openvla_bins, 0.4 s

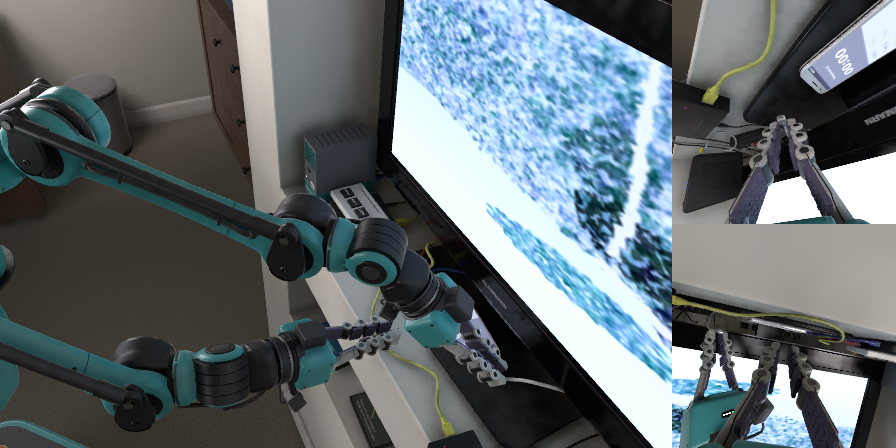R 72 163 870, 85 -12 51, -47 -58 66, 13. L 218 201 806, 66 65 38, 29 -68 67, 10. Camera 757, 1 -75 -66

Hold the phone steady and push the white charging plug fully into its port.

155 114 150 121 136 160 29 125 127 135 128 172 165 0
